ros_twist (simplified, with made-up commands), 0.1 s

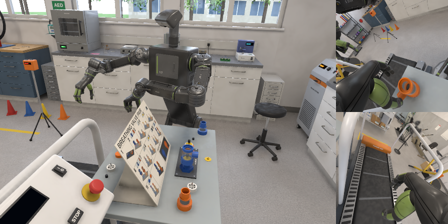R 454 -364 180, 1 3 -100, 99 -15 1, 64, tips 15 7 124, 24 86 126, 6 86 125, -10 41 66, -22 39 59. L 343 -85 123, 0 1 -100, 20 98 1, 68, tips 15 -5 125, 24 -88 126, 6 -88 125, -9 -40 66, -22 -40 59. Base. Camera 1289 674 692, -79 -44 -43, -50 87 3

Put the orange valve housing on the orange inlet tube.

right_twist: {linear: {x: 0.000, y: 0.000, z: 0.000}, angular: {x: 0.00, y: 0.00, z: 0.00}}
right_gripper: {position: 0.064}
right_thumb: {thumb_x: 0.000, thumb_y: 0.000, thumb_z: 0.000}
right_index: {index_x: 0.000, index_y: 0.000, index_z: 0.000}
right_middle: {middle_x: 0.000, middle_y: 0.000, middle_z: 0.000}
right_ring: {ring_x: 0.000, ring_y: 0.000, ring_z: 0.000}
right_little: {little_x: 0.000, little_y: 0.000, little_z: 0.000}
left_twist: {linear: {x: -0.052, y: 0.014, z: -0.065}, angular: {x: 0.00, y: 0.00, z: 0.00}}
left_gripper: {position: 0.067}
left_thumb: {thumb_x: 0.000, thumb_y: -0.021, thumb_z: 0.000}
left_index: {index_x: 0.000, index_y: 0.011, index_z: 0.000}
left_middle: {middle_x: 0.000, middle_y: 0.028, middle_z: 0.000}
left_ring: {ring_x: 0.000, ring_y: 0.000, ring_z: 0.000}
left_little: {little_x: 0.000, little_y: 0.000, little_z: 0.000}
cmd_vel: {linear: {x: 0.000, y: 0.000}, angular: {z: 0.00}}
